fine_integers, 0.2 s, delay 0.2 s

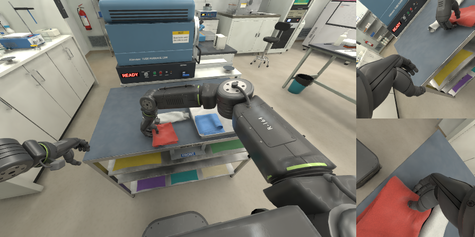R 508 36 19, 1 -41 -91, 0 91 -41, 19, tips 13 24 104, 18 55 105, 3 55 105, -11 54 102, -23 56 92. L 400 294 91, 0 0 -100, -99 17 0, 40, tips 12 -13 104, 17 -65 105, 3 -65 105, -11 -66 102, -23 -68 92. Base. Camera 132 -14 504, 68 -13 -72, -19 -98 0
50834,3571,1890,-75,30665,-6508,1912,1271,2351,10435,1769,5545,10517,331,5501,10526,-1090,5388,10183,-2347,5611,9186,40023,29363,9129,20226,-24003,13,3959,1229,-1308,10428,1730,-6518,10499,335,-6535,10500,-1080,-6560,10229,-2316,-6786,9197,0,0,0

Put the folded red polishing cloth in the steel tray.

50898,3133,1803,-87,30611,-6961,567,1378,3405,10246,1768,4844,10419,331,5028,10444,-1091,4681,10186,-2351,4883,9185,40028,29346,9139,20223,-24003,9,3962,1241,-1284,10428,1726,-6533,10500,339,-6468,10495,-1077,-6511,10230,-2321,-6767,9195,10,14,0
